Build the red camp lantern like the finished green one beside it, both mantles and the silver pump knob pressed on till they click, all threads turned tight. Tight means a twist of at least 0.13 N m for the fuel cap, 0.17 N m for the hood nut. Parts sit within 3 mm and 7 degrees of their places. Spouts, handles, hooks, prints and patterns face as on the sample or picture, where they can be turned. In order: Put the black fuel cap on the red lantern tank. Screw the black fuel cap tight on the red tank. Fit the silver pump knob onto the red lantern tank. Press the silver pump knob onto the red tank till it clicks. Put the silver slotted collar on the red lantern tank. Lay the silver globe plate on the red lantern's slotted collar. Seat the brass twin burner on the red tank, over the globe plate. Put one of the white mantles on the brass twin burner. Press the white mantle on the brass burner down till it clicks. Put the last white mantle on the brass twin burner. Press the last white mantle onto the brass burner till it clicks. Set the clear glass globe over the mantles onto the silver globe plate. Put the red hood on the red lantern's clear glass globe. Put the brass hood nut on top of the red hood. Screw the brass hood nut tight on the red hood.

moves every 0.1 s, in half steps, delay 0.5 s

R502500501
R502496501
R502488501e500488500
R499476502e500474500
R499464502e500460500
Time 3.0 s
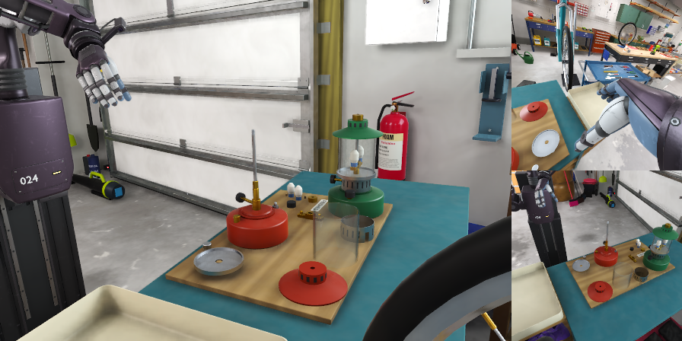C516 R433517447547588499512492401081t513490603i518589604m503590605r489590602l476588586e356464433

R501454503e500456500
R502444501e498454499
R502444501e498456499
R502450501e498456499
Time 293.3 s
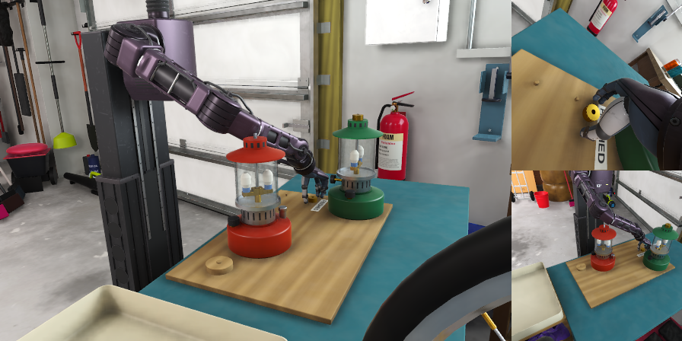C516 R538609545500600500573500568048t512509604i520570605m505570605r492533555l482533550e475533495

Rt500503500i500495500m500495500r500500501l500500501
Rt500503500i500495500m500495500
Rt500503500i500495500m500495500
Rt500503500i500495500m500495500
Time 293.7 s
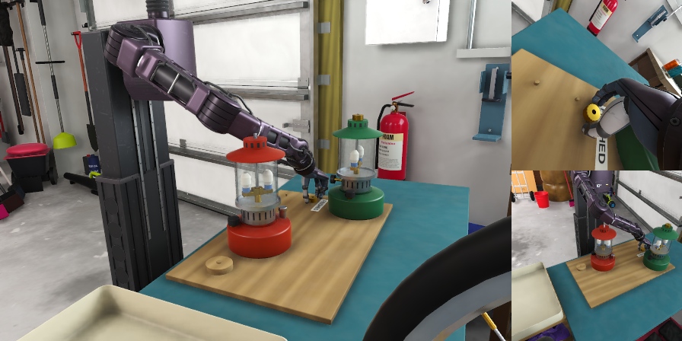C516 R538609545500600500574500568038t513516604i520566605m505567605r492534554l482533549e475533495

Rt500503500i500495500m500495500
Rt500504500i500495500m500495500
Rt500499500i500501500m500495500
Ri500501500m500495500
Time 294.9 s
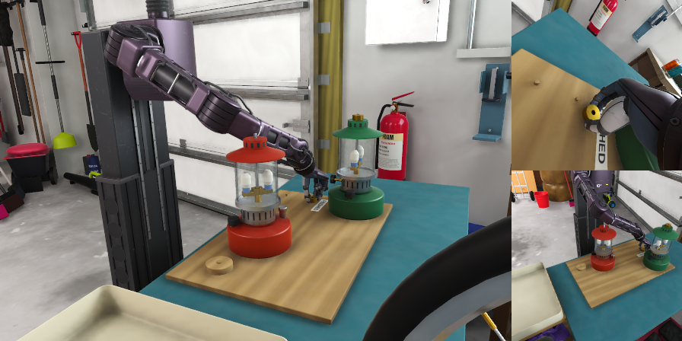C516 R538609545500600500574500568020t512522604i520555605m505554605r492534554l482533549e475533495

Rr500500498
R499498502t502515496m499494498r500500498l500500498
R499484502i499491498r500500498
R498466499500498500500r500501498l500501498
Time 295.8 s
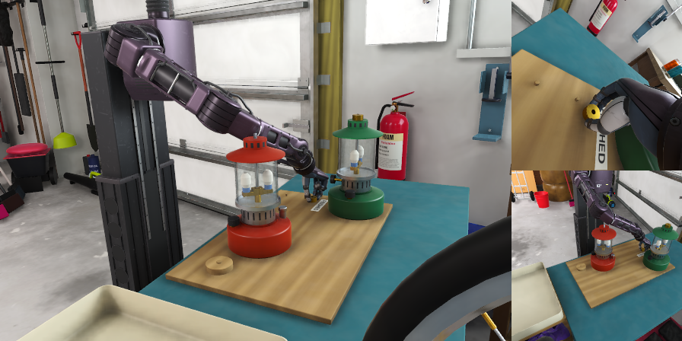C516 R538607545500600500573500568019t512522604i520555606m505553605r492534549l482533544e475531493

R464408445500466500500t502517495r499501499
R464408445500466500500
R464408445499466502500
R466410446501466503500
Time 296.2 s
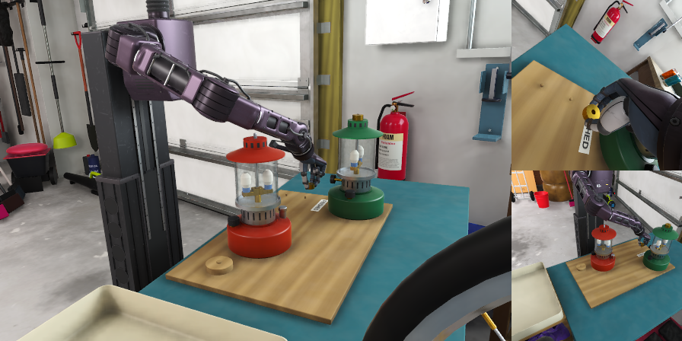C516 R534592538500600499564501577019t513522604i520555606m505553605r492535547l482534543e473520480

R465410448501466503500
R465410448500466500500
R464410445500466500500e470454469
R461420439499470502500
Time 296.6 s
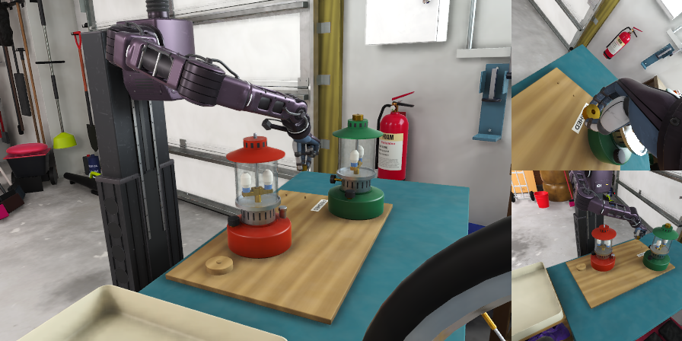C516 R527574527501600499544500590019t513523604i520555606m505553605r491536547l482535542e466511468

R458432432499476502500
R452448423501482503500e450464467
R446458415502486501500
R444464411500488500500
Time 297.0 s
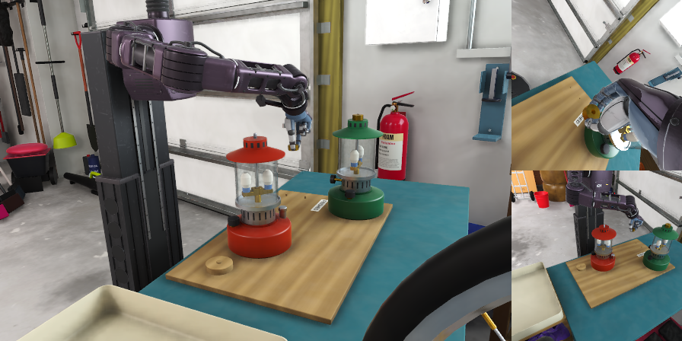C516 R520556515501600499522500598019t513523604i520555606m505553605r491536547l482535542e459503461

R443468412499488502500
R446466415499488502500
R449470421499488502500
R464486445i498489497m500494498e472410496
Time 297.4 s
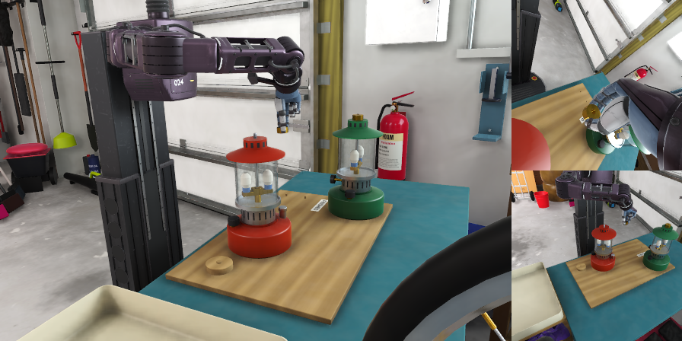C516 R511543501500600500507500600019t513523604i520555606m505553605r491536547l482535542e449496454

R481506471500496500500e489430502
R493510488e494476501
R497508498
R498504499499500502500
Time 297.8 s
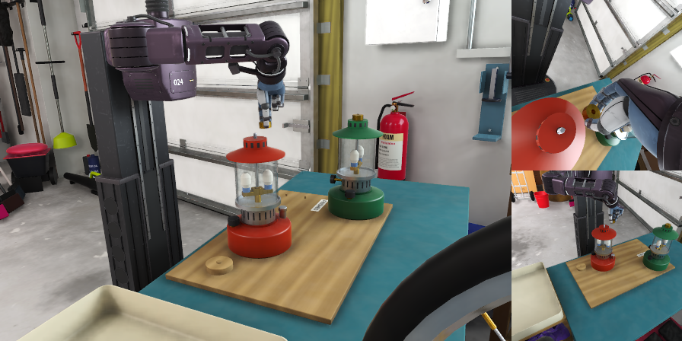C516 R500537483500600500498500600019t513523604i520555606m505553605r491536547l482535542e437491449

hold
hold
hold
R499498504
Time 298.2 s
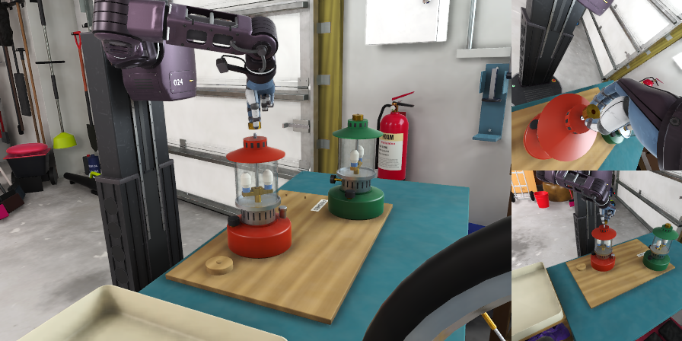C516 R496537477500600500496500600019t513523604i519555606m505553605r491536547l482535542e436482449

hold
R499498504
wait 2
R499500504
R499504504
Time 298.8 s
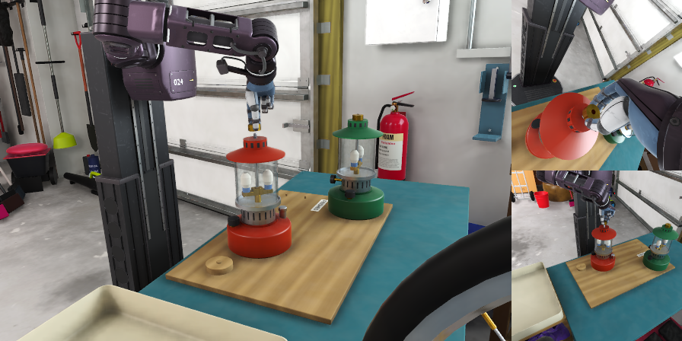C516 R496538476500600500496500600019t513523604i519555606m505553605r491536547l482535542e436482450

R499508504
R499510504
R499510502
R499510502
R501498503
hold
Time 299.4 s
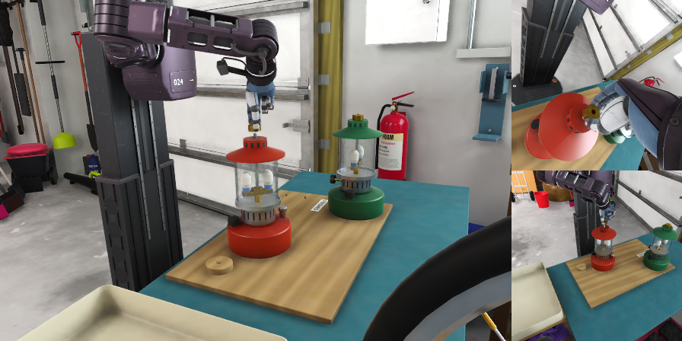C516 R496539477500600500496500600019t513523604i519555606m505553605r491536547l482535542e436483450

hold
R498500503
hold
hold
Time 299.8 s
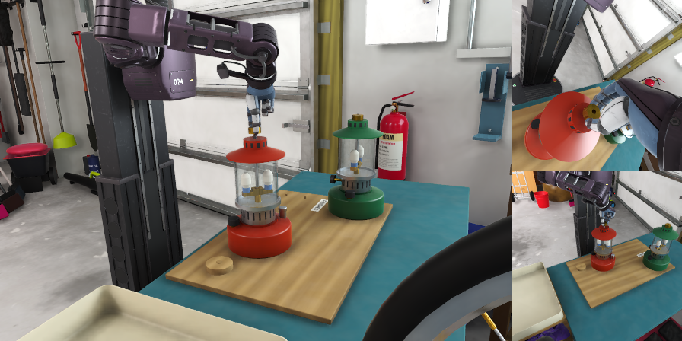C516 R496540477500600499496501600019t513523604i519555606m505553605r491536547l482535542e436484449

Rt501516495i499488496
R500498500502500501500
R501496498504500501500
R500498500
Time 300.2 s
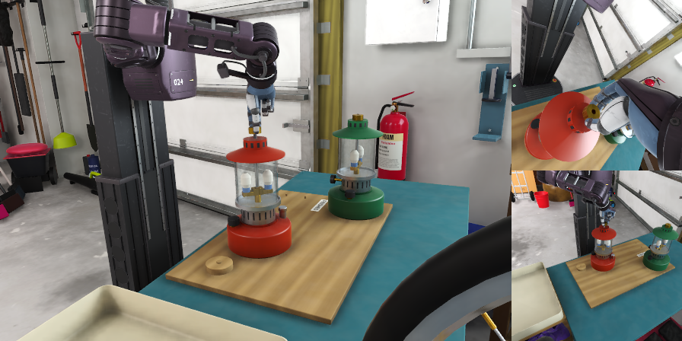C516 R496540477500600500496500600019t513523604i519555606m505553605r491536547l482535542e436484449

R499504502
R499508502
R501508503
R501508503
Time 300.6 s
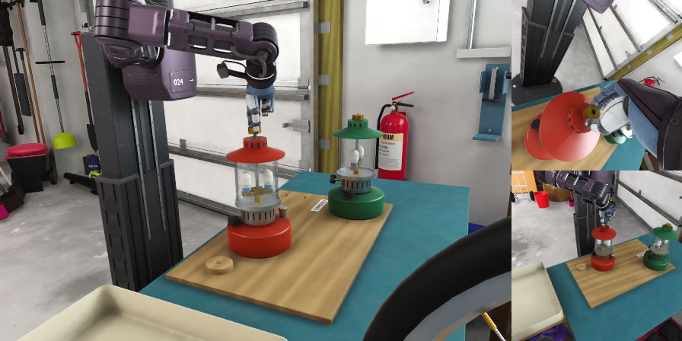C516 R496540476499600501496499600019t512522604i520555606m505553605r491536547l482535542e436484449

R499506504
R498504503
hold
R501498503
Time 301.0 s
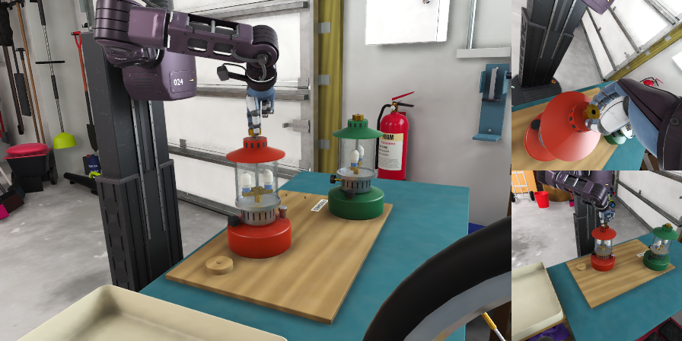C516 R496541476500600502496498600019t512522604i520554606m505553605r491536547l482535542e436485449

Rt503518495m500495498
hold
R499500502
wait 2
R499500502497502501500
R498500503497510501500
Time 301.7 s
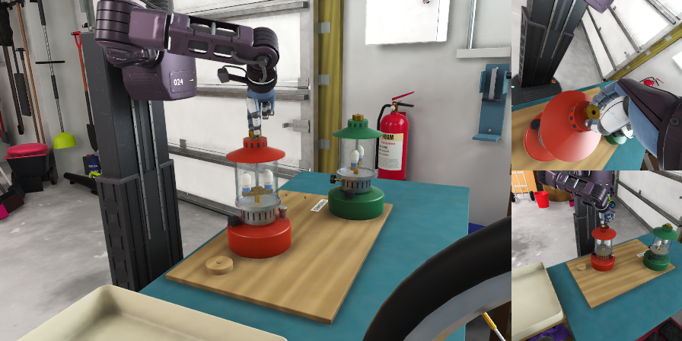C516 R496542476500600502496498600019t512522604i520554605m505553605r491536547l482535542e436485449

R498500503497548501500
R499500502498590499500
R496500502498612499500e409488486
R496500502498616499500t505517495
R498500503500604500500
R498500503500592500500e454474501
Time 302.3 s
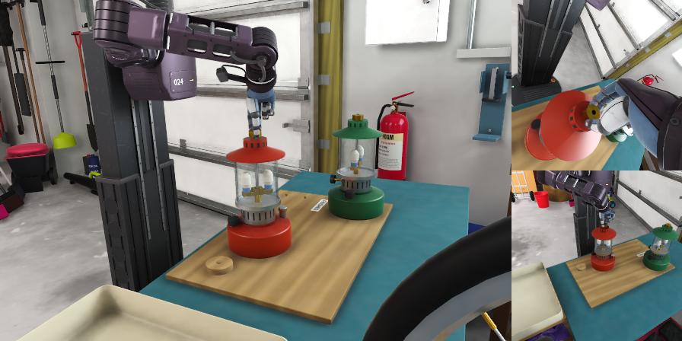C516 R496542476499600500517500598019t511522604i520554605m505553605r491536547l482535542e433485449

R497500505500584500500e470484502
R497500505500584500500e477500499
R497500505500584500500
R497500505498590499500
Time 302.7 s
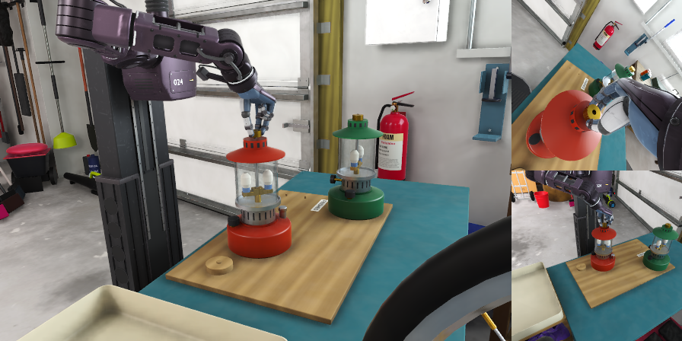C516 R496542476499600499575501566019t511522604i520554605m505554605r491536547l482535542e418482447

R498500506497600501500
R499500504498608499500
R499500504498606499500t507517495i498488496e585478513
R499500504498592499500e588464519
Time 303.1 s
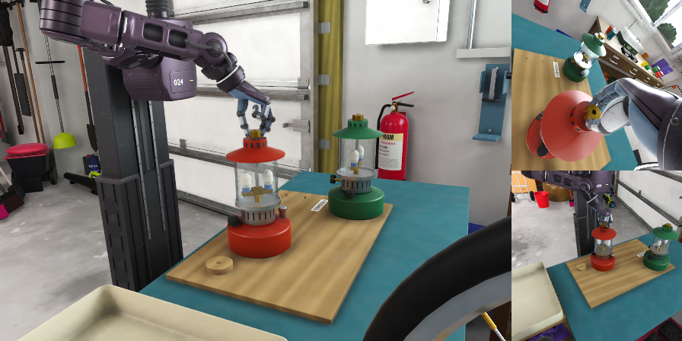C516 R496542476499600501599501513019t511523604i520554605m505554605r491536547l482535542e414481447

R499500504497554501500
hold
R499500504499504502500
hold
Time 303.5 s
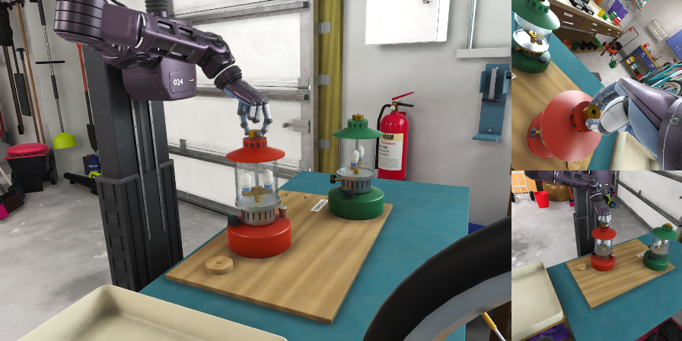C516 R495542476500600501583501445019t511523604i520555605m505554605r491536547l482535542e424480448

hold
R501498506500500500500
hold
hold
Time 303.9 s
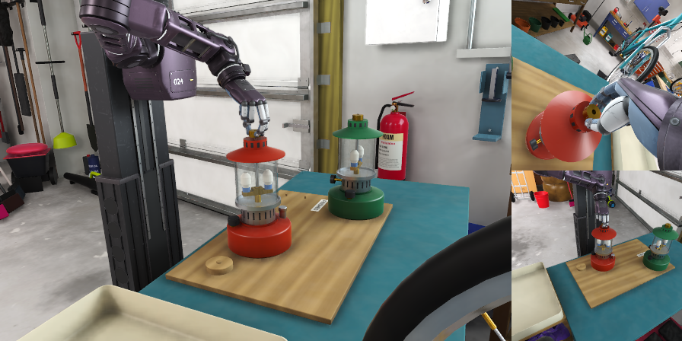C516 R495542476500600501568500427019t513523604i520555605m505554605r491536547l482535542e432476449

hold
hold
R501500506499498502500t502509498i499494498m500497499
R501500506499488502500t500501500i500499500m500499500e494492501
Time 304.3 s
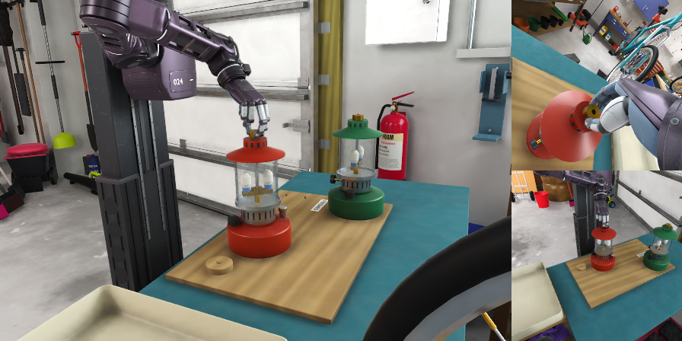C516 R495542476501600501568500426019t513522604i520555605m505554605r491536547l482535542e432476449

R501500506499450502500t500498500i500502500m500502500
R501500506499410502500t500496500i500504500m500504500
R498500503500390500500e407538485
R496500502500388500500
R499500502500398500500
R503498502501410498500
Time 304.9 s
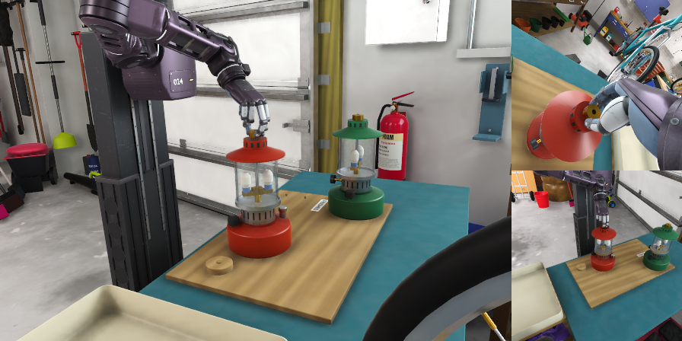C516 R496542476500600501577501436022t512521605i520556606m505555605r491536547l482535542e429476449

R503500502501416498500
R502500501499416497500e512502500
R502498501498414499500
R501498503500408500500
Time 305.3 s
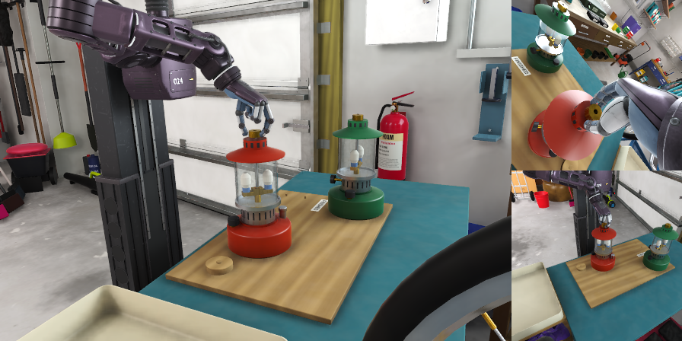C516 R495542476498600500600502505028t512518604i520559606m505559605r491536547l482535542e414480447

R499500504502396501500m500501500r500500501l500500501
R499500504503388499500t500501500r500499503l500499503e577514507
R501498506503388499500
R501498506501408498500
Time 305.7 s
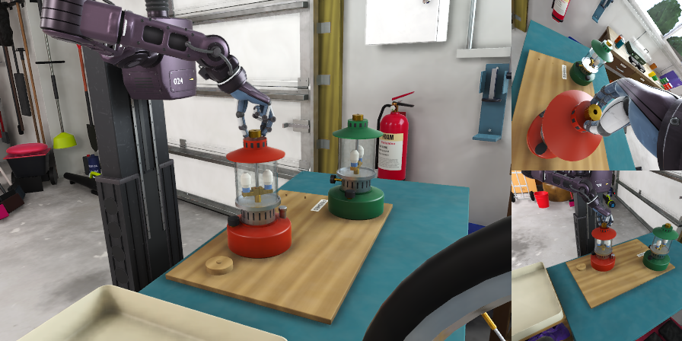C516 R495542476499600500585501553028t512518604i520559606m505558605r491536547l482535542e417480447

R499500504500446500500r500500502l500500501
Rl500500501
hold
Rr500500502l501500501
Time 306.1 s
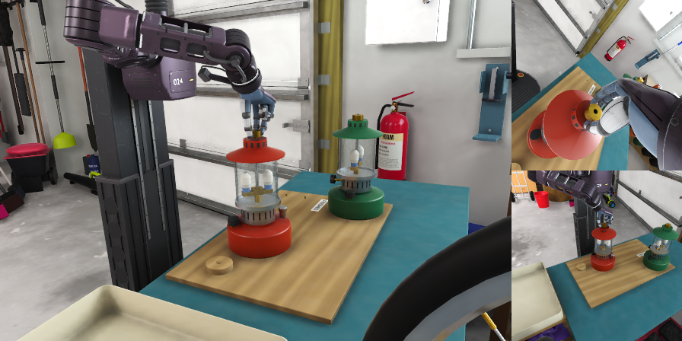C516 R496542476499600500519500598028t512519604i520559606m505559605r491535549l481534545e430484448

R501498503500500500500l501500501
Rl500500501
Rt500505500i500494500m500495500r500499503l500499503
R498500503498502499500
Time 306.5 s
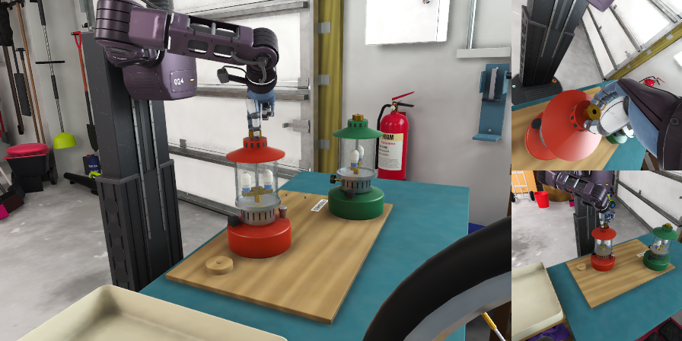C516 R496542476499600501496499600028t512519604i520559606m505559605r491535551l481534546e436485449

R498500503498518499500t500505500i500494500m500495500
R498500503497558501500t500501500i499498500m501500500l501500501e450492489
R497500501499596502500t502509498i499495499m500497499l501500500
R497500501500614500500t503516495i498492497m500494497r500500498l501500498
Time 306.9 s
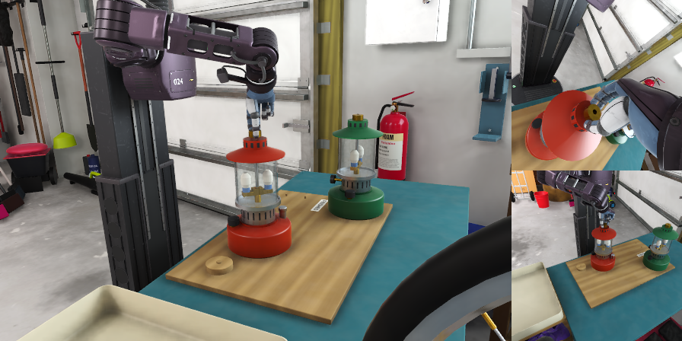C516 R496542476499600501495499600026t512520604i520558606m505558605r491535553l481534548e436485449

R498500503499614497500t504519494i498490496m499491496e421482494
R498498503499602497500r500500498l501500498
R499498504501590498500i498489497r500500498l501500498
R498498506500584500500r500500498e473492501
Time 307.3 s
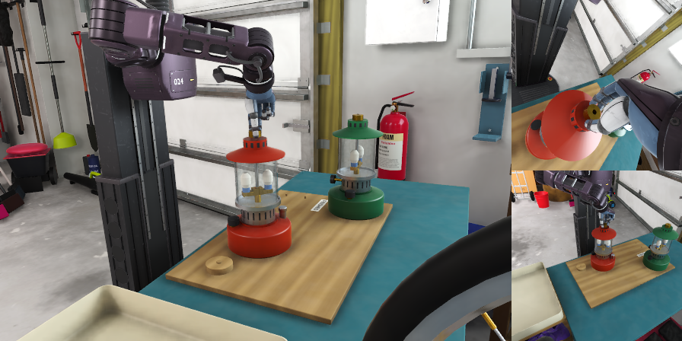C516 R496542476499600499531501595022t511521605i520556606m505556605r491534555l482533550e428484448

R498498506500582500500i499489497r500500498l500500498
R499498504500584500500
R499498504500592500500r500500498l500500498
R501498506497602501500
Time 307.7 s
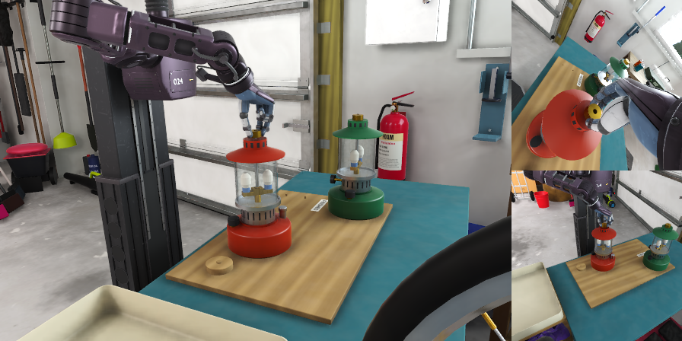C516 R496542476499600500582501557020t512523604i520556605m504555605r491534553l483533548e416480447

R501496506497608501500
R501496506497606498500r500501498l500501499e587482514
R501496506497586498500e582470518
R502496504497548501500
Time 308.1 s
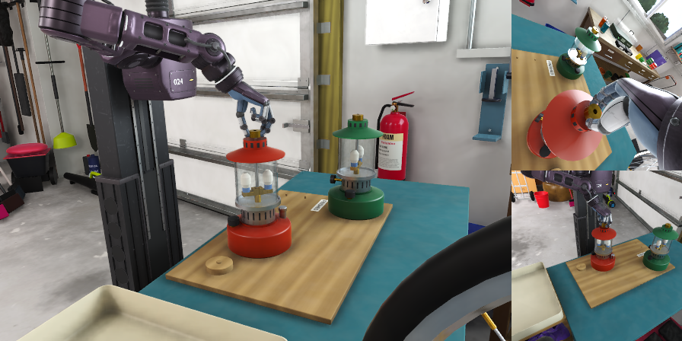C516 R495542476499600501600501502019t511523604i520556606m504555605r492534551l482533546e415480447

R501496503497516501500
hold
hold
R502496504499498502500t503513497i498491498m500494498r500501499
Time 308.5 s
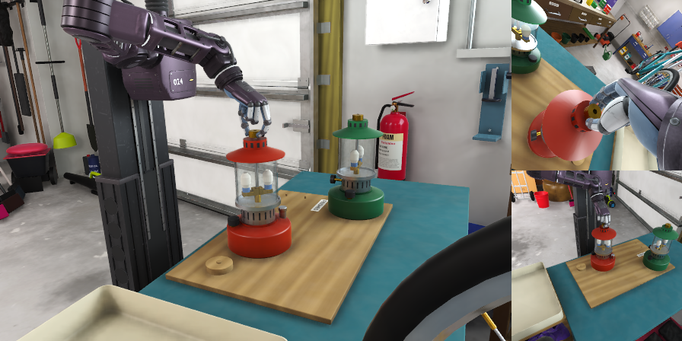C516 R495542476500600501577501436019t511523604i521555606m504555605r492534549l482533544e430477449

R502496504500488500500t501505499i499497499m500498499e488492500
R502496504500450500500t500499500i500501500m500501500r500499500
R499498504500410500500t500498500i501503500m500503500r500499501
R498498503500392500500t500498500i501504500m500503500e406534484
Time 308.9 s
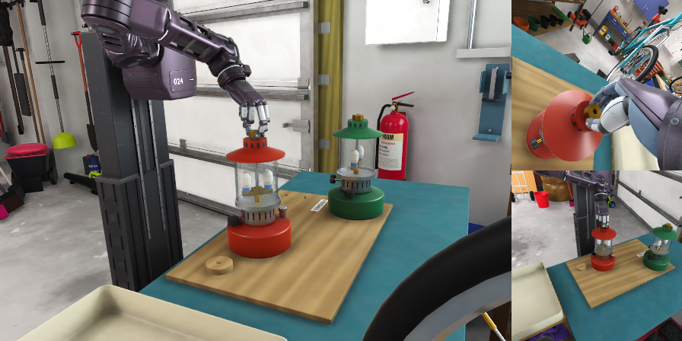C516 R495542476500600500568500426019t512523604i521555606m504555605r492535548l482534544e432476450

R496500502502390501500m500502500
R499500502500400500500
R503500502501410498500
R503500502501416498500
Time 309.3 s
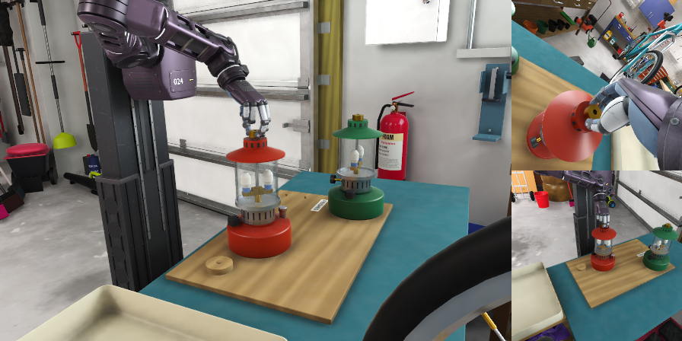C516 R496542476499600500587501452024t512521604i520557606m504557605r492534548l482534544e424477448

R502500501500416500500i499500500r500500502l500500501e514504500
R500500500500416500500t501499500m501500500r500500503
R501498503501412498500l500499504
R499498504501398498500l500499503e558516502
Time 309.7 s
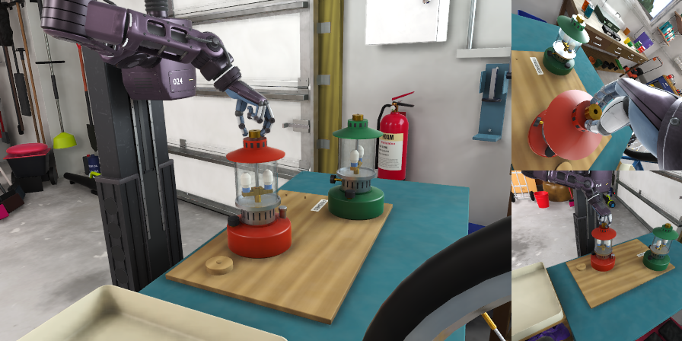C516 R495542476499600500598501519027t511520604i521560606m504559605r492534548l482534544e414479447

R501500506501388498500r500500502
R502498504501390498500l500500501
R501500506500404500500r500500502l501500501
R499498504500442500500r500500502l501500501
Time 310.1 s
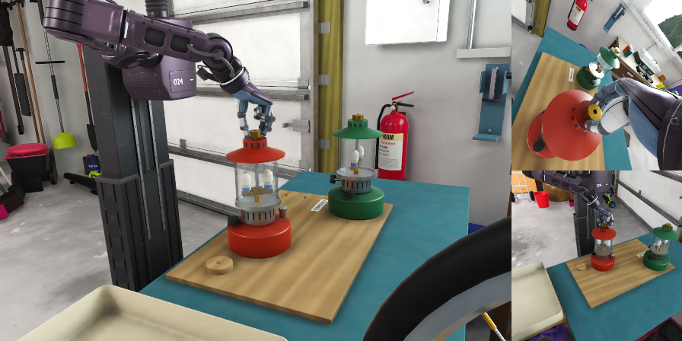C516 R496542476499600500571501570028t512519604i520560606m505559605r492534551l482534545e418482447

R498500503500478500500m500501500l500500501
R497498501500496500500r500500502l500500502
hold
Rt500501500i500498500m500499500
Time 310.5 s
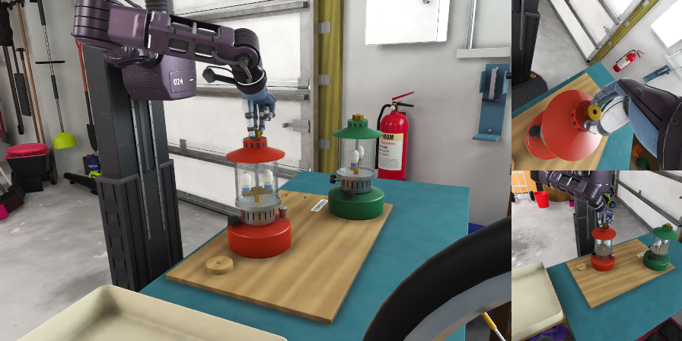C516 R496542476500600500513500599028t512519604i520560606m505559605r492534553l482533548e434485449

R499500504t500505500i500494500m500495500
R499500504497504501500i500494500
R498500503497532501500t500502500i500494500m500495500e473488494
R499500502498576499500t501500500i500499500m500495500
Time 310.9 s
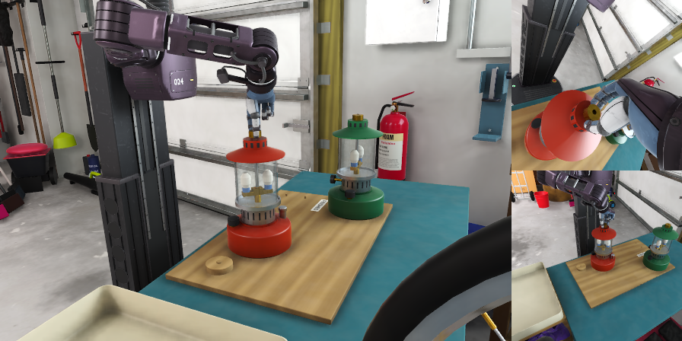C516 R496542476500600501495499600028t512519604i520560606m505560605r492534555l482533549e436485449

R497498501500608500500t501502500i499497500m500499500
R497498501500618500500t502509498i499494498m500497498r500500499l500500499e409488489
R499500502500610500500t502516496i498491497m500494497r500500497l500500498
R501500503499598497500t502519494i498489496m500489495l501500498e451474502
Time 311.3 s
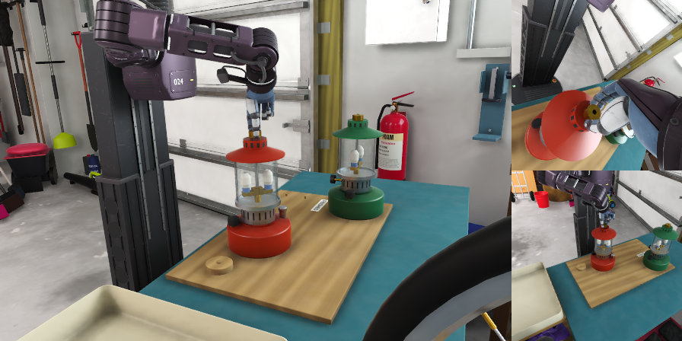C516 R496542476499600500503500600022t512520605i520555606m505556605r492534555l482533550e435484449

R501498503499588497500l501501498e463480502
R501498503500582500500t502517495m499490496r500500498l501501498e474496500
R501498503500582500500r500500498
R501498503500586500500r500500498l500500498
